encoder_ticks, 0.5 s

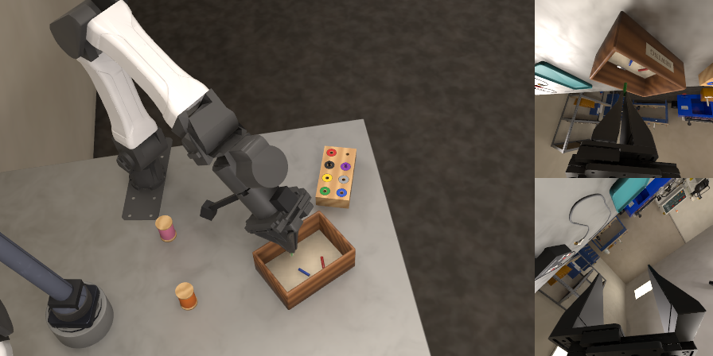R joints -57 -60 167 10 18 2, 270 -327 127, 95 27 -14, -18 87 46, 75. L joints 38 -8 126 21 97 8, 345 93 86, 57 -30 -76, 47 88 0, 4. Camera 417 -472 1009, -10 60 -79, 100 5 -8
1394,1365,3946,2163,2258,2074,75,2486,1963,3486,2289,3152,2139,4

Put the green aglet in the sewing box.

1394,1365,3946,2163,2258,2074,75,2486,2041,3470,2301,3145,2144,0
